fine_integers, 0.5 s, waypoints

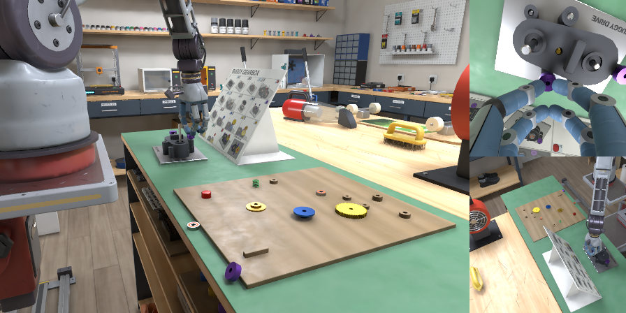R 607 454 80, 7 5 -100, -27 96 3, 7, tips 18 -10 146, 18 13 147, -18 7 147, -18 -6 147. Base. Camera 288 -566 289, 39 88 -27, 91 -41 0
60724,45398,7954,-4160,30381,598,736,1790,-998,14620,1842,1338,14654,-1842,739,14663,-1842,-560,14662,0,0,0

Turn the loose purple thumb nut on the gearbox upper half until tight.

60311,43843,7744,10600,28675,-97,0,1886,818,13722,1842,-1258,13356,-1842,-1714,13218,-1842,1888,13219,-1,-3,0
